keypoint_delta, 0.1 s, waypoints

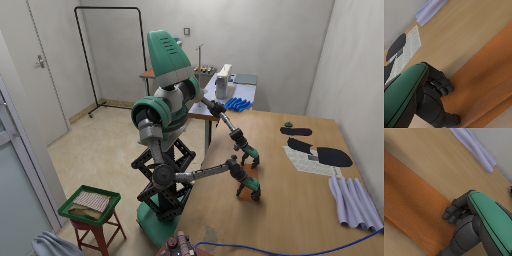R 288 916 878, 0 100 1, 100 0 -6, 60, tips 8 -14 121, 21 61 125, 4 60 125, -13 61 122, -28 63 109. L 338 916 1100, -1 100 0, -95 -1 30, 42, tips 11 -3 124, 21 -60 125, 4 -61 126, -12 -62 122, -28 -63 109. Base. Camera 1731, -1 51 86, 100 1 0

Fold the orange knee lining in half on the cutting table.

R500501499495501501504501501t500499500i500500500m500501500r500501500l500500500 L500502500496499502504499499t500500500i500500500m500500500r500500500l500500500 B500500500
